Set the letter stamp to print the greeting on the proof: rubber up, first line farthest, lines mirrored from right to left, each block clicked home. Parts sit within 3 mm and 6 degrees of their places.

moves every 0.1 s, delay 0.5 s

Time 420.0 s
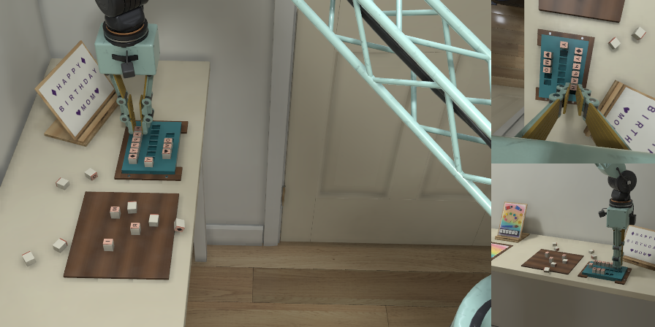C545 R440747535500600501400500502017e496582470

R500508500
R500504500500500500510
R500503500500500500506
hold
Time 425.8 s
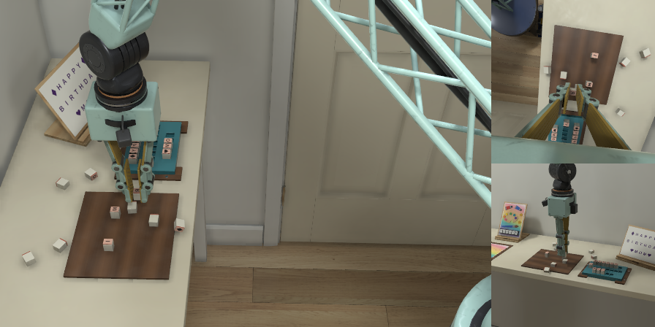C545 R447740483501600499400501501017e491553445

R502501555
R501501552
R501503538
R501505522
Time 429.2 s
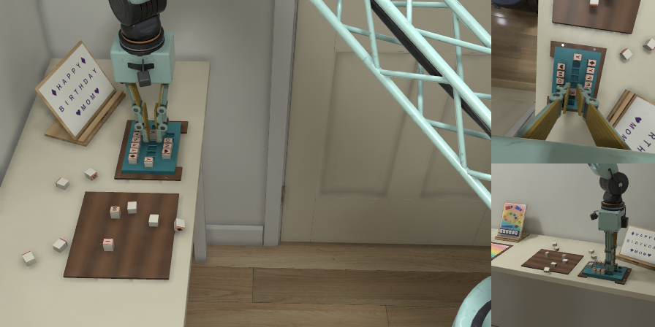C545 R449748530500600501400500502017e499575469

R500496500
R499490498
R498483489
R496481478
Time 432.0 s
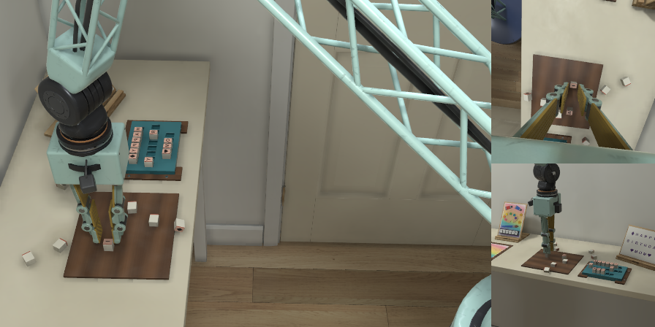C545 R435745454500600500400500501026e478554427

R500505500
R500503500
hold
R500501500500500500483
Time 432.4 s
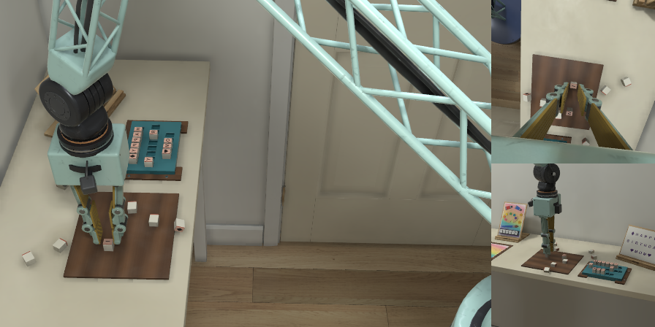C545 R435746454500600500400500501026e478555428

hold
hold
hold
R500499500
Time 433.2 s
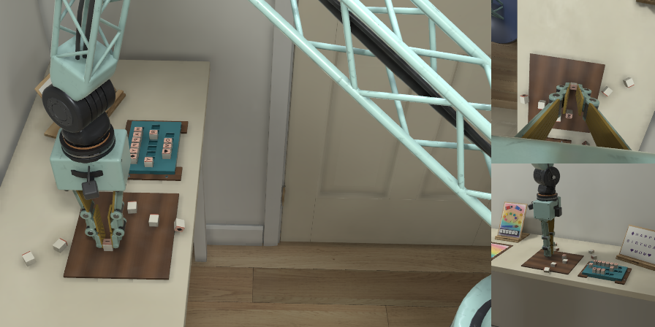C545 R435749455500600500400500501017e477557429

R506485534
R507495545
R508502551
R509501552
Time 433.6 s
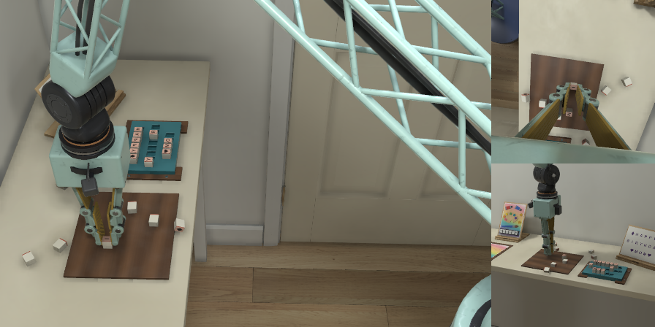C545 R435746455499600500400499501017e478555428

R508500551
R508500551
R508501551502501500500
R509501551
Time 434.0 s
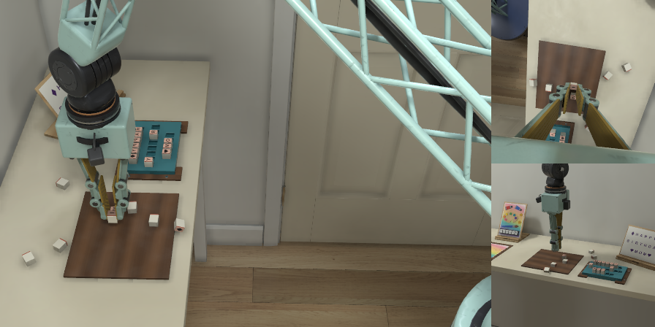C545 R437740471500600499400500500017e486554438

R508500551
R508500551
R508501550
R508500550
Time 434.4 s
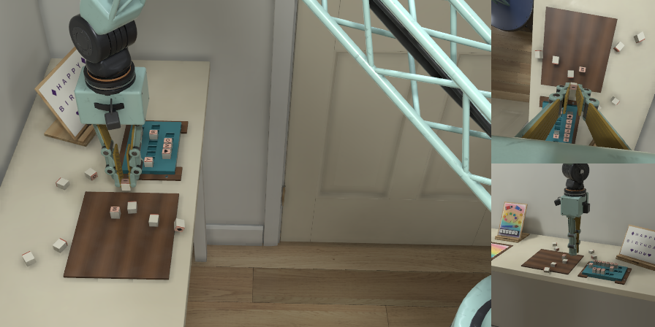C545 R441740492500600498400500501017e492559450

R509501551
R508501548
R505502534
R503504519
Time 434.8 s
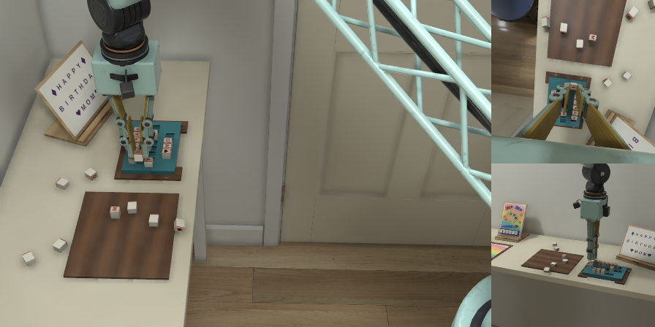C545 R444740512500600498400500501017e496564459

R501507507
R499510501
R499509499
R499506499
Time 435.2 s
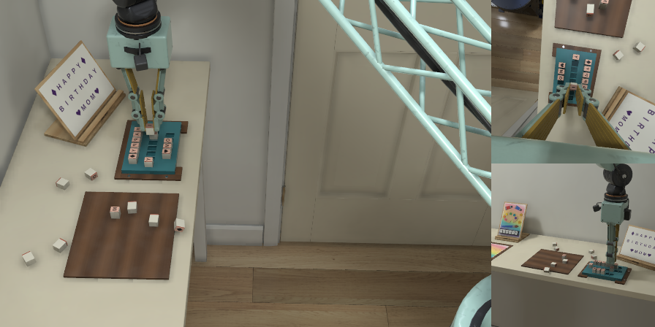C545 R448740533500600498400500501017e501573469

R500503500
R500502500
R500501500
hold
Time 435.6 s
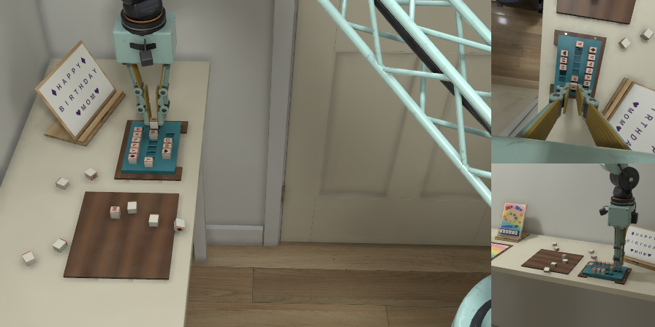C545 R449744538500600500400500501017e502577472

hold
R500502500
R500504500
R500504501
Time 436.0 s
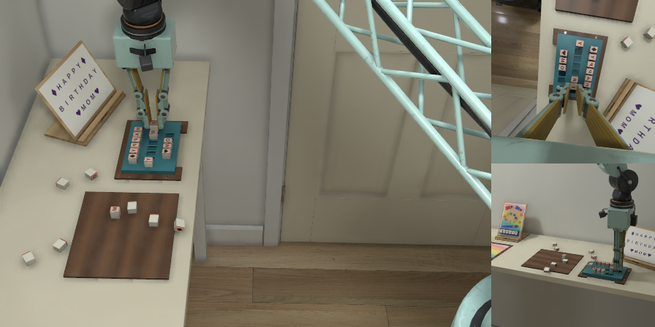C545 R449745538500600500400500501017e502578472

R499503501
R500502499
hold
hold
R501501500
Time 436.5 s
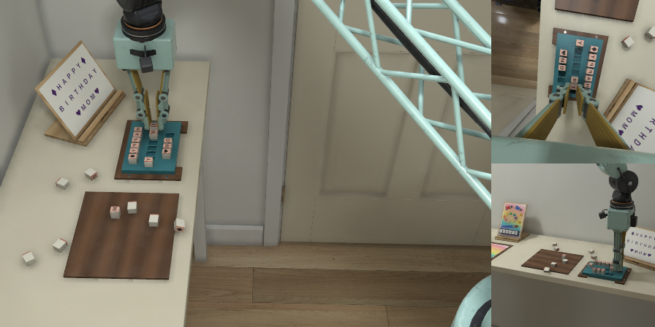C545 R449746538500600500400500501017e501579473

R501502500
R500505500
R500509500
R500512500
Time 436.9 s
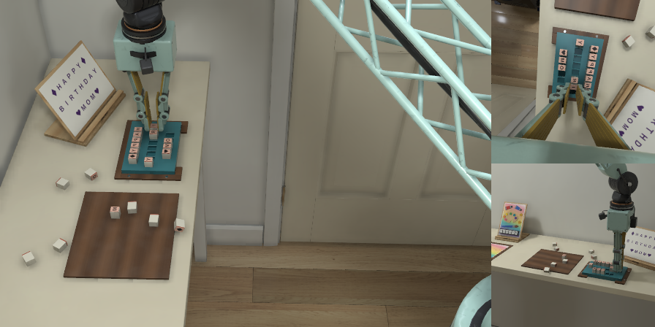C545 R449747538500600501400500501017e501579472

R500512499
hold
hold
R500508500
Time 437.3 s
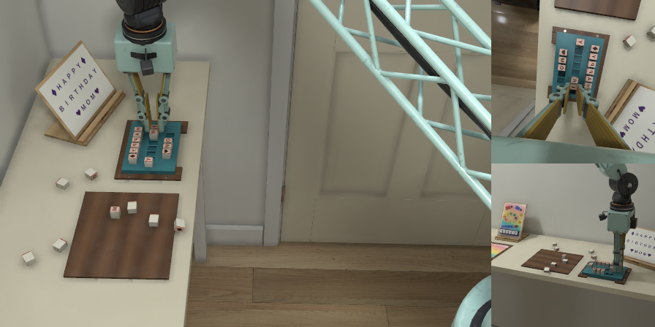C545 R449748538500600500400500501017e501580473

R500504500501500500510
R500503499501500500506
hold
hold
R500499500
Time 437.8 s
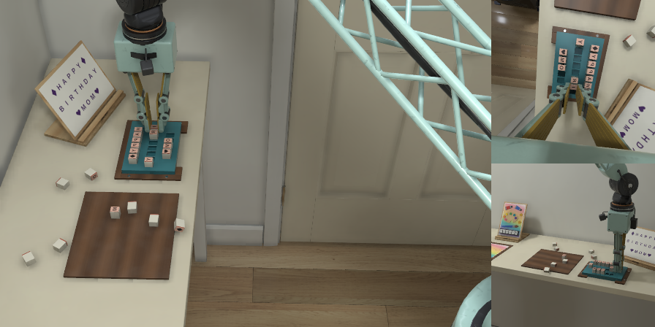C545 R449748538500600500400500501017e501580473

R500493501
R500488499499500500500
R499483492496499500500
R498482483491499500500
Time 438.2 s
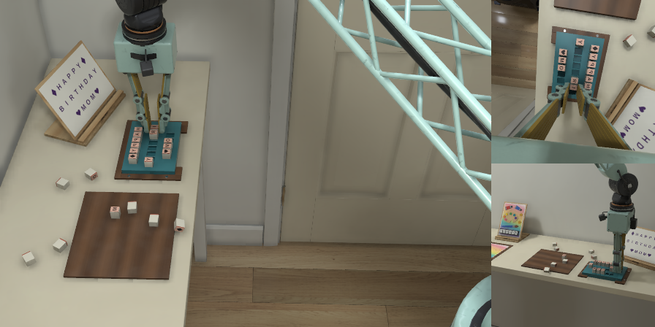C545 R449748538500600500400500502024e501580473

R497488473486499500500
R496495465482498500500
R495501461479498500500
R495500461478498500503
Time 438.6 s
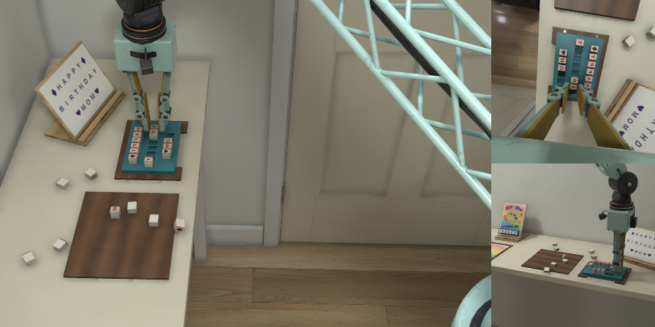C545 R449745537500600499400500501023e502577472

R496500461478498499503
R496500461478498499503
R496501460478498500500
R496501461478498500500
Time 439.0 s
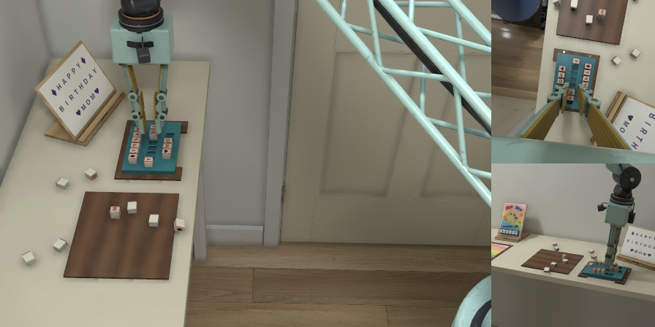C545 R448741527500599483400500499023e502578473

R496500460478498499500
R496500461478498499500
R497501461478499499500
R497502463479499499500
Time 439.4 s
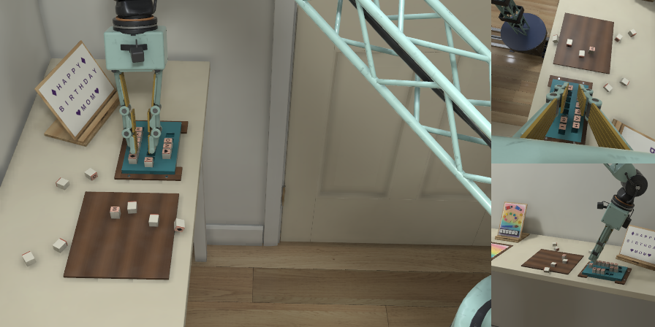C545 R445740508502588453400501496026e499592477

R498506474484499499500
R499509486491500499500
R500509495495500500500
R500506499
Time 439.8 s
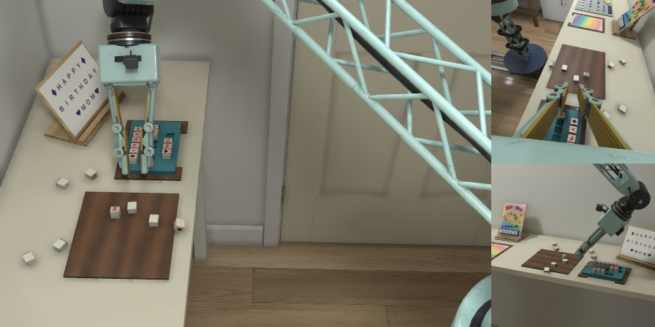C545 R444740494505574433400500493026e497603479

R500504500
hold
hold
hold
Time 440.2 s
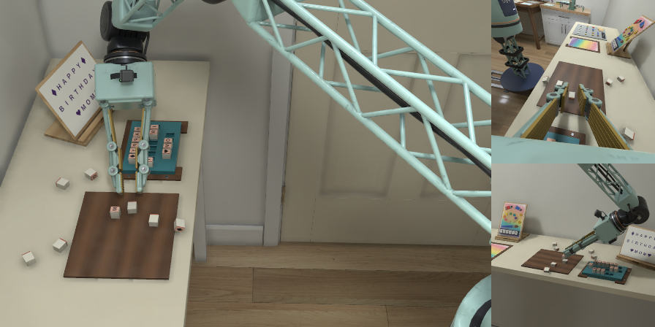C545 R443743483507559419400501491026e494619480

R500508500
R500515500
R500516500
R500510500
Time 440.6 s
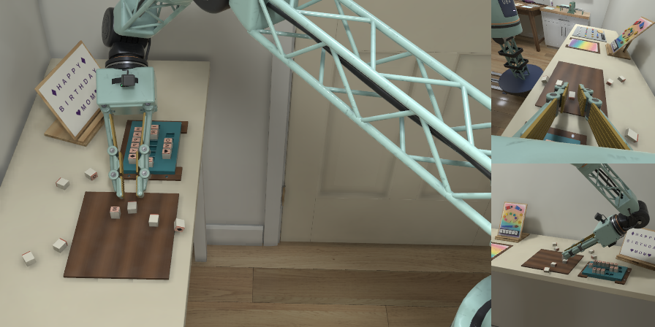C545 R442744482507557418400500491026e494620481

R500506500501500500500
R500503500
hold
R500500501500500500483
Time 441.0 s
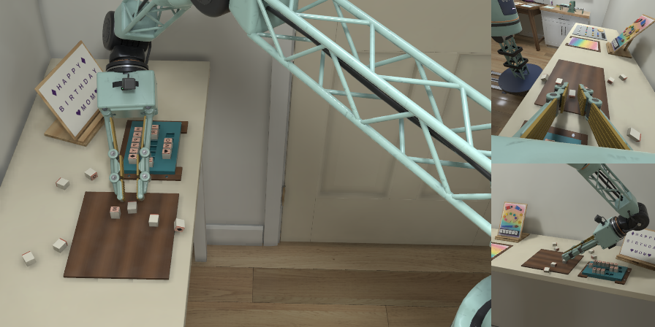C545 R443747483507557418400500491026e494623481

hold
R500500500
hold
hold
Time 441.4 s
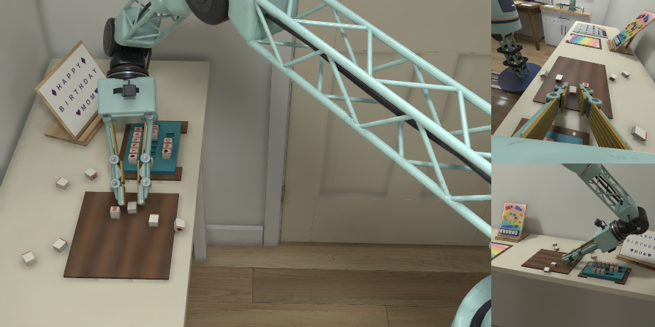C545 R443750482507558419400500491026e493626481

hold
R500499500
R500493500
R500486500
